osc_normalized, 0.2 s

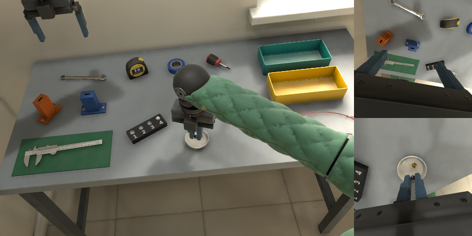R 651 -319 843, -1 0 -100, -35 -94 0, 10. L 864 12 1075, 0 0 -100, 0 -100 0, 110. Camera 139 -302 1580, 62 4 -79, -6 -99 -9

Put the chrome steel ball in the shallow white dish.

[-0.007, 0.001, -0.074, 0.000, 0.000, 0.000, 1.00, 0.000, 0.002, 0.001, 0.000, 0.000, 0.000, -1.00]
